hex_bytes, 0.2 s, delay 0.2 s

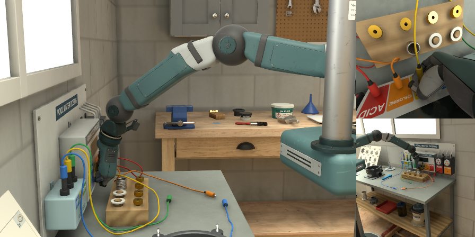R -246 381 1230, -57 56 60, 17 80 -58, 0, tips 21 43 103, 19 52 107, 6 45 63. Base. Camera 463, 0 17 99, 100 0 0

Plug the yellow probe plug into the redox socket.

83880F817800800800FFF8008008008008008008008008007FC800803
